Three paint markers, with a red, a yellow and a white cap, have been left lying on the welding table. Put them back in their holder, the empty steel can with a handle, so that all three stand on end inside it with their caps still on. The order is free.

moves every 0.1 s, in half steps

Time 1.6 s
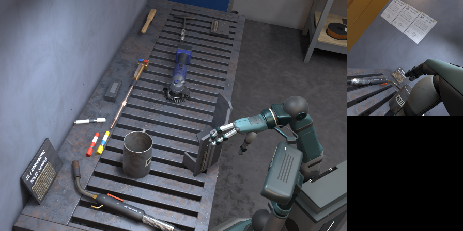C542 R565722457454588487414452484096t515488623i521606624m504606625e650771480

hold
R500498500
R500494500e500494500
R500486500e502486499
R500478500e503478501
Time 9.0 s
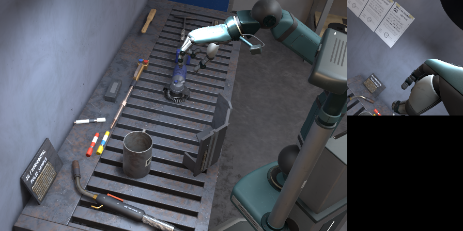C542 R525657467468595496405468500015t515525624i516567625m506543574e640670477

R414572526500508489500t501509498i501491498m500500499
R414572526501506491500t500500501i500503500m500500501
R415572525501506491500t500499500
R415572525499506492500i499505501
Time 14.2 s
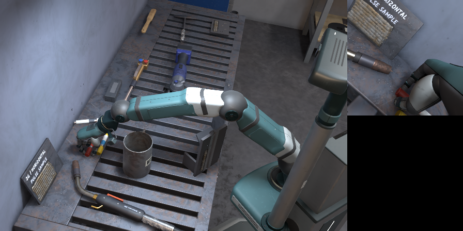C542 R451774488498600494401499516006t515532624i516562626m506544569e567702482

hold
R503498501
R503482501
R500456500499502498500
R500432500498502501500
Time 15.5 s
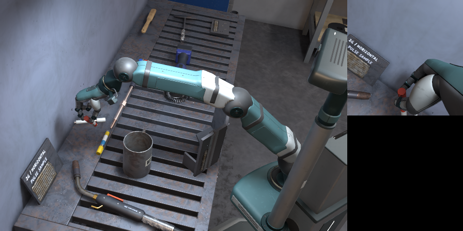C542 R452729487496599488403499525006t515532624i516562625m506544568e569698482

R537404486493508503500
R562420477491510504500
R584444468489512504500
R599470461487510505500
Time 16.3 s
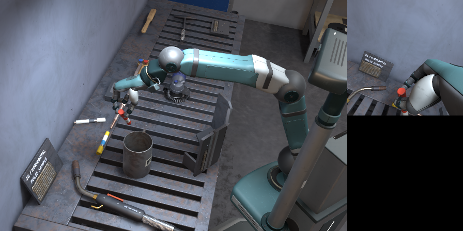C542 R484710474487596474407498538006t515532624i516562625m506544568e606674477

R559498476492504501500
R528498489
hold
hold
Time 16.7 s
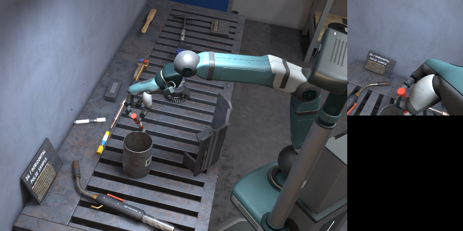C542 R492710471486595471408498540006t515532624i516562625m506544568e615671477

hold
hold
R500520500494506502500
R503538501488514507500
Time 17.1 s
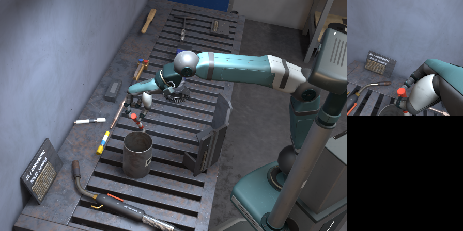C542 R492711471485594470409499541006t515532624i516562625m506544568e615671477

R506550504485518510500
R507552508483520513500
R506558511481520511500
R506562511481520511500
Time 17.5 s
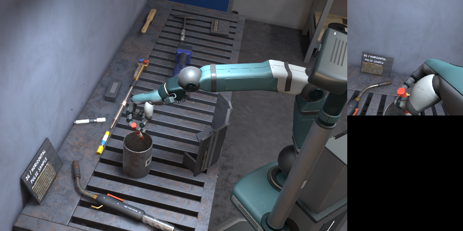C542 R492722471474589462415498553006t515532624i516562625m506544568e620670477

R507572506485516510500
R506580500488512509500
R503582497491508505500
R502576495493504503500
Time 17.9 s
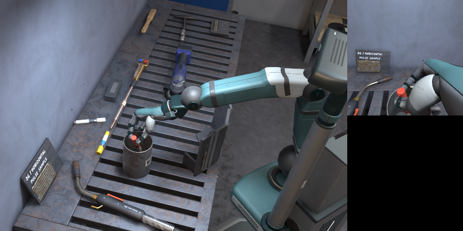C542 R493737471465583457421498561006t515532624i516562625m506544568e620670477

R501566497496502501500
R502554499
R501530502
R501512502
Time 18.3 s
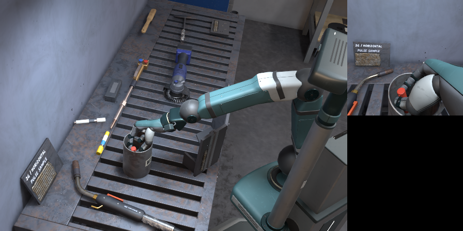C542 R493748471464582456421499562006t515532624i516562625m506544568e617671477

hold
hold
hold
Rt502505499i500496499
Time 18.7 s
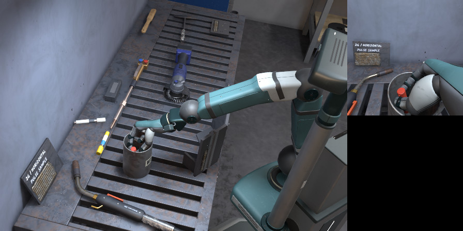C542 R493748471464582456421499562006t515532624i516562625m506544568e617671477

Rt501503499i500497499
Rt500501500i500499500
Rt499499500i500501500
Rt499497500i500503500
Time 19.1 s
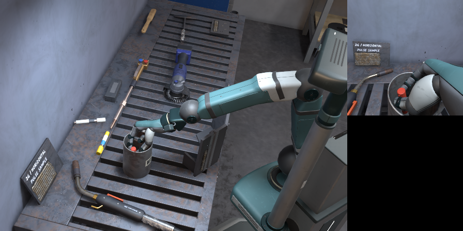C542 R493748471464582456421499562007t516531624i515563626m506544568e617671477

Ri500503500
Rt500498500
Rm500500502
Rt500499500m500499503
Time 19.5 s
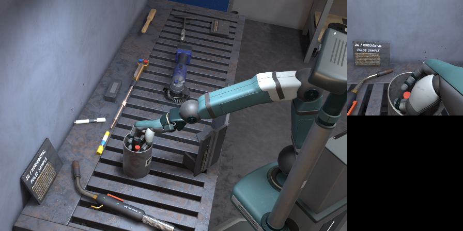C542 R493748471464582456421499562011t515529624i516565626m506544568e617671477

R502494499m500499504
R504470505
R504442511500502500500m500500502
R491428521506500498500m500501502
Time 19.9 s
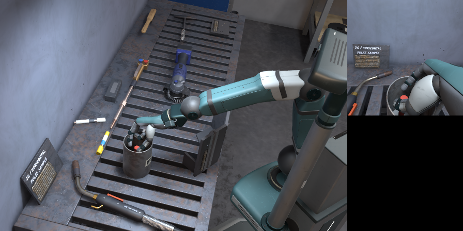C542 R493743472463582456422498562011t515528624i516566626m506543572e620671477

R470432528512494493500
R441460535519488489500
R419488541522484485500m500500501
R410516544524482485500
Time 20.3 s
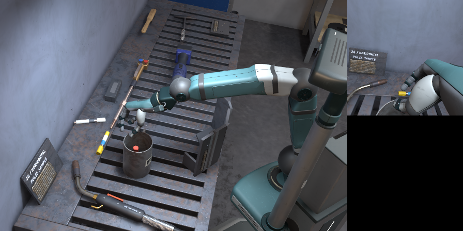C542 R483734479473589464417497556011t515528624i516566626m506543574e610673478

R410536544522482485500
R417552542519486489500
R423564540515488490500
R428574536512488491500
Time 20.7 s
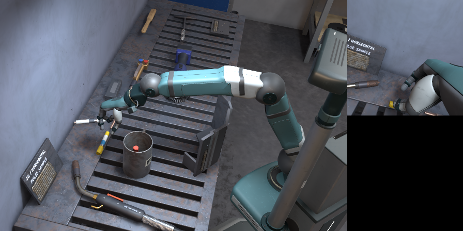C542 R467743488486596474411499546011t515528624i516566626m506543574e588682481

R433576533511490494500
R443572530509490495500
R454558526507492497500
R473534514504496499500
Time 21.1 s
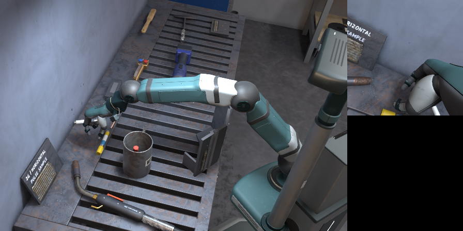C542 R455758494492598480408501540011t515528624i516566626m506543574e574694484

R489512506
R501500502
hold
R504504499t500496500i500504500
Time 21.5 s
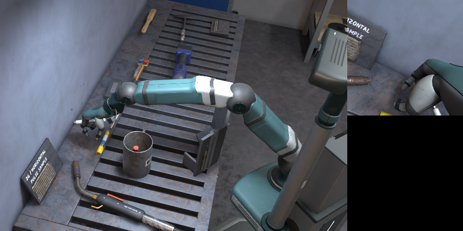C542 R453760495493598480408501540011t515528624i516566626m506543574e572696485

R517520494500498500500
R529540487
R533552486500498500500
R528554489
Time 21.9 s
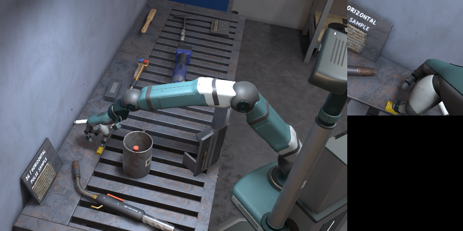C542 R458766493493598481408501539017t515524624i516569626m506543574e575693484

R517550494
R507542497
R502526499
hold
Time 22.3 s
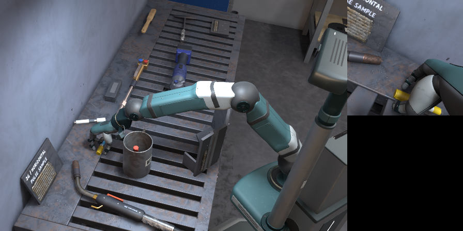C542 R460774492492598481408500539017t515524624i516569626m506543574e575693484

Ri499500500
hold
Rt500505500i499495500
hold
Ri500494500
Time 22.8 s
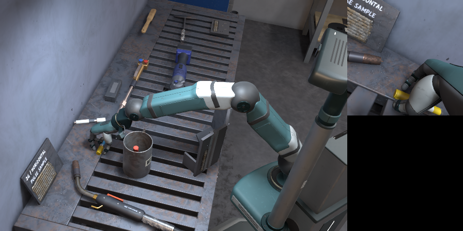C542 R460774492492598481408500539012t515527624i515567626m506543574e575693484

Rt500504500i501493499
Ri501493499
Rt500503500i501494500
Rt500501499i500498499
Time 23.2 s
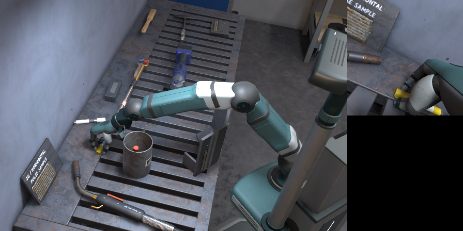C542 R460774492492598481408500539007t515530624i515562626m506543574e575693484

Rt500503499i500497499m500500497
Rt500506499i500495499
Rt500505499m500500497
Ri501495499m500500497
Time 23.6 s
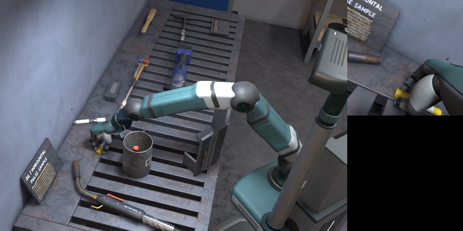C542 R460774492492598481408500539007t515530624i515561626m507544571e575693484

hold
hold
R501486497
R501468497
R500442500
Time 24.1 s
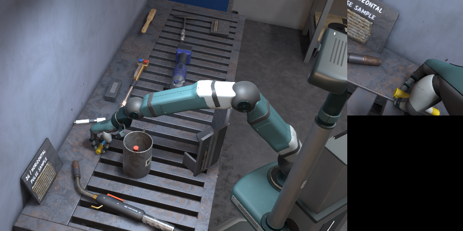C542 R460772492493598481408501539007t515530624i516561626m507544569e575692484

R502426499499502503500
R502408499
R502396499497502503500
R502390499497504503500
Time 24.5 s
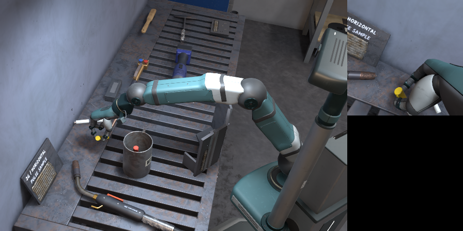C542 R460754491491597480408499540007t515530624i516561626m507544569e580689483

R504390499497504503500
R504388499497504503500
R504390499497502503500
R504390499498502505500
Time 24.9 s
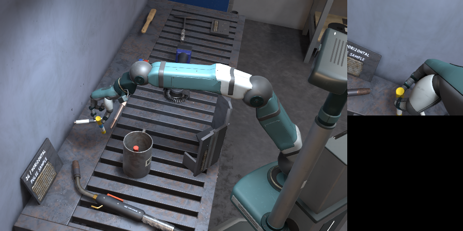C542 R461731491488597478409498542006t515531624i516560626m507544569e583686483

R507392497498504505500t501504500m500500499
R523398487496504506500
R544412475495504508500
R569442461493504511500
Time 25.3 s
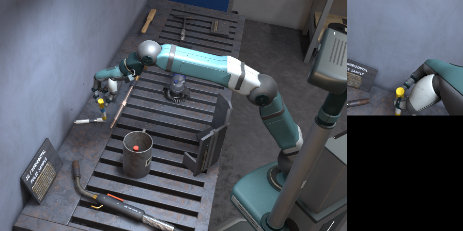C542 R465711489482595476411495545007t515530625i516560626m507544569e588682482

R588476454492504512500
R596500447490504512500
R596508447489502511500
R585512453491500510500
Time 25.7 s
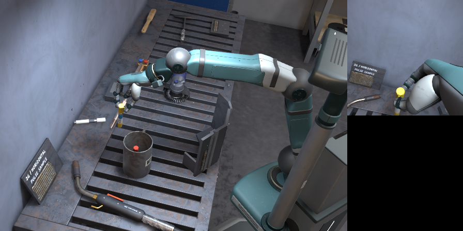C542 R483709479473592470413490548007t515530625i516560626m507544568e612672478

R569510461494500507500
R540506476
R515502490497500499500
hold
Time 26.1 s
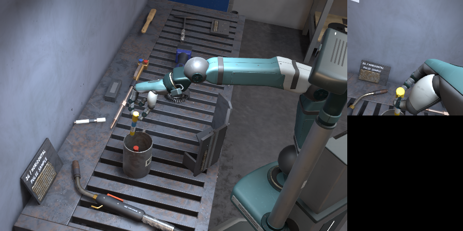C542 R493710473470590467413488548007t515530625i516560626m507544568e623670477

hold
Rt502505499i500497499
hold
hold
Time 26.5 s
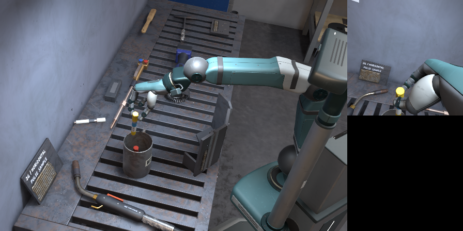C542 R493710473470590467413489548007t516531625i515561626m507544568e623670477

hold
hold
hold
hold
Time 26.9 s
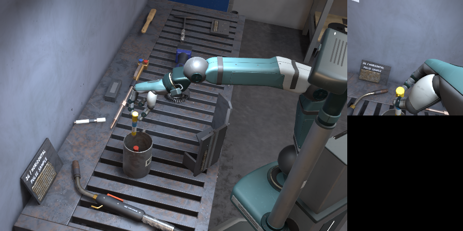C542 R493710473470590467413489548007t517531625i515561626m507544568e623670477

hold
hold
R505530507504498499500
R507562512506496498500t499505499
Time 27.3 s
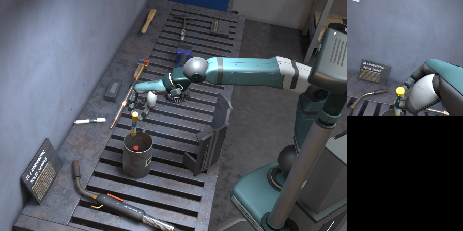C542 R493712474471590468413489547007t517531625i515561626m507544568e623670477

R507584508507496497500
R504590499506494498500
R501590491506494498500
R500586489504494499500
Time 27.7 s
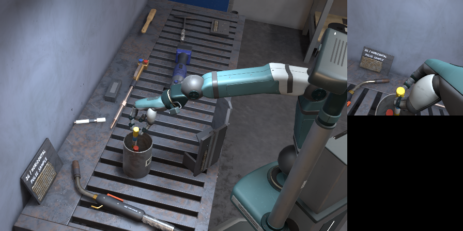C542 R494730474474592471411488543006t515531625i515561626m507544568e622670477

R501580491
R502574495
R501566497
R502558499
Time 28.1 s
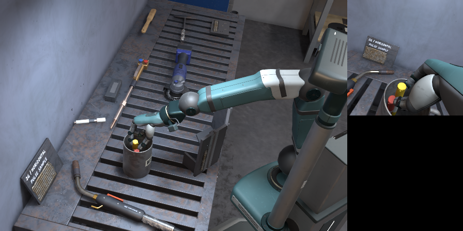C542 R494745473474592471410488542004t516532625i516560625m507544568e618671477

R500536500t500504499i501495499
Rt500503499i501495499m500500499
Rt500503499
R500500500t500501500i500498500
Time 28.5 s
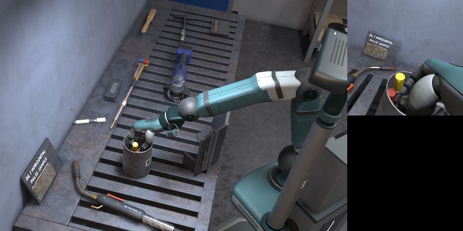C542 R494749473474592471410488542000t516536624i516556625m507544568e616671477

hold
Ri500499500
Rt500499500i500501500
Rt500497500i500503500
